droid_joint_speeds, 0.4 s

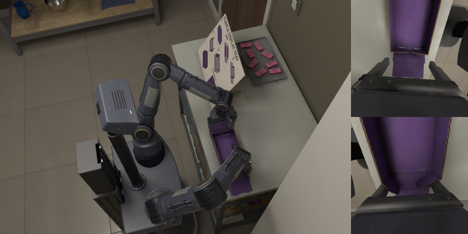R joints -7 34 15 105 -34 55 -47, 434 -103 15, 0 0 -100, 100 1 0, 99. L joints -10 24 8 101 -26 65 -58, 437 144 87, 0 2 -100, -100 -1 0, 110. Torso joints 446. Base. Camera 118 -613 1545, 6 51 -86, 97 -23 -6

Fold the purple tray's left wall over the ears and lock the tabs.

[0.00, 0.00, 0.00, 0.00, 0.00, 0.00, 0.00, 0.10, 0.03, -0.23, -0.06, 0.14, 0.02, -0.12, 0.23, 0.43, 0.000, 0.000, 0.000, 0.000]
